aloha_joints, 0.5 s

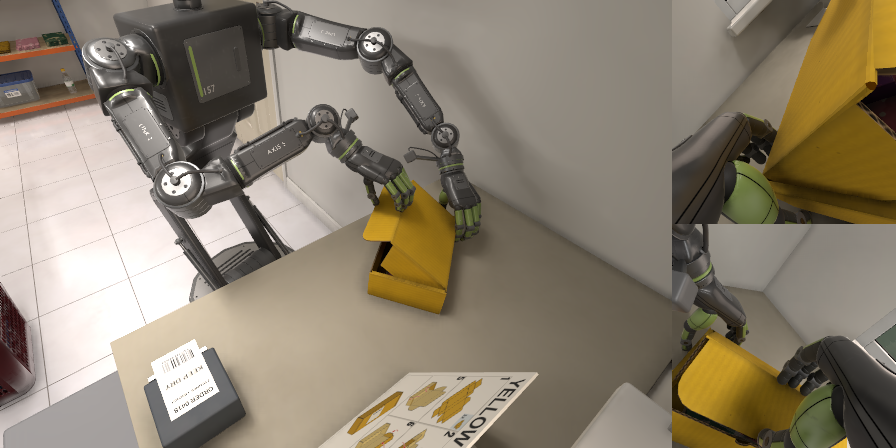R joints 61 15 -65 93 18 -73 54, 588 28 971, 29 7 -95, 92 24 30, 50, tips 15 11 125, 20 74 124, 4 79 125, -13 77 122, -27 78 109. L joints 87 19 -135 43 -6 21 119, 695 161 852, 12 -11 -99, -80 58 -16, 66, tips 15 -6 124, 21 -86 126, 4 -88 125, -13 -88 122, -27 -90 109. Torso joints 440. Base. Camera 872 -531 1460, -46 58 -67, 79 62 0
[1.525, 0.324, -2.357, 0.750, -0.100, 0.367, 2.080, 0.69, 0.015, -0.006, 0.124, 0.021, -0.086, 0.126, 0.004, -0.088, 0.125, -0.013, -0.088, 0.122, -0.027, -0.090, 0.109, 1.060, 0.257, -1.136, 1.629, 0.318, -1.269, 0.938, 0.53, 0.015, 0.011, 0.125, 0.020, 0.074, 0.124, 0.004, 0.079, 0.125, -0.013, 0.077, 0.122, -0.027, 0.078, 0.109, 0.440, 0.000, 0.000, 0.000]

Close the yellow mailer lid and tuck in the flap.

[1.524, 0.325, -2.352, 0.753, -0.100, 0.350, 2.077, 0.65, 0.015, -0.006, 0.124, 0.028, -0.080, 0.126, 0.004, -0.088, 0.125, -0.013, -0.088, 0.122, -0.027, -0.090, 0.109, 1.176, 0.200, -1.089, 1.446, 0.653, -1.334, 0.686, 0.30, 0.017, 0.030, 0.122, 0.020, 0.064, 0.123, 0.004, 0.071, 0.124, -0.013, 0.069, 0.122, -0.028, 0.072, 0.109, 0.440, 0.000, 0.000, 0.000]
